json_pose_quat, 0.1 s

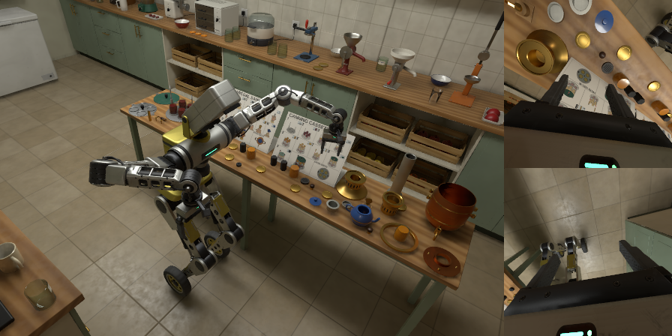R 335 -323 300, 0 0 -100, 0 -100 0, 110. L 475 486 245, -1 0 -100, -90 -43 0, 71. Base. Camera 936 -832 1195, -45 63 -63, 79 61 5
{"right": {"position": [0.335, -0.323, 0.300], "rotation": [0.000, 1.000, 0.000, 0.000], "gripper": 0.110}, "left": {"position": [0.475, 0.486, 0.245], "rotation": [0.001, 0.847, -0.532, -0.003], "gripper": 0.071}, "base": [0.000, 0.000, 0.000]}

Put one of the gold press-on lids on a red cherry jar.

{"left": {"position": [0.498, 0.474, 0.198], "rotation": [-0.001, 0.847, -0.532, 0.001]}}
